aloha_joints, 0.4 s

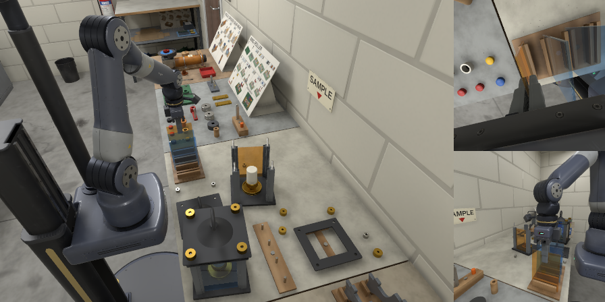R joints -56 26 101 0 53 55, 276 319 981, 0 1 -100, 0 -100 -1, 4. Torso joints 535. Base. Camera 257 -685 1652, 16 76 -63, 97 -24 -5
[-0.971, 0.454, 1.760, 0.008, 0.923, 0.963, 0.03, 0.535, 0.000, 0.000, 0.000]

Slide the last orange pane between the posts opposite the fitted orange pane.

[-0.972, 0.381, 1.714, 0.000, 1.050, 0.970, 0.00, 0.535, 0.000, 0.000, 0.000]
